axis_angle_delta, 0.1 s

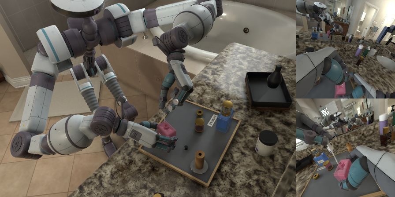R 780 24 60, -5 79 -60, 100 7 0, 67, tips 21 14 153, 30 101 154, 6 101 154. L 781 37 205, 13 -69 -71, -97 -23 5, 0, tips 24 -42 153, 24 -70 155, 9 -56 78. Camera 1270 -264 809, -65 31 -69, 52 85 -10

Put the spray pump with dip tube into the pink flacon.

right position: 0.0 0.0 0.0; rotation: -0.27 0.96 -0.06 0.1; gripper: 5.2; thumb: 0.1 1.8 -0.2; index: 0.0 -1.2 -0.1; middle: 0.0 -0.7 -0.1
left position: 0.1 0.1 -0.9; rotation: -0.14 -0.99 0.00 5.1; gripper: 0.0; thumb: -0.1 -0.9 -0.3; index: 0.2 1.0 -0.3; middle: 0.0 0.1 0.1
